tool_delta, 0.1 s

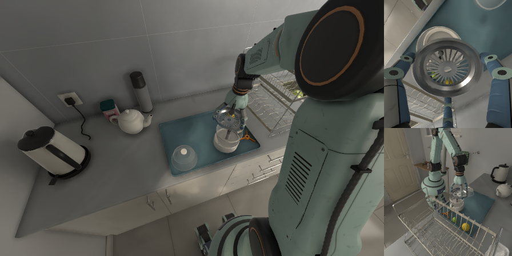R 179 484 467, -3 100 5, -59 -6 81, 132, tips 0 -75 148, 64 37 147, -64 37 147. Base. Camera 675, 0 77 63, 100 0 0

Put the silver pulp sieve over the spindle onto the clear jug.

R509477506501500500485t500532503i460475500m540477500 B500500500
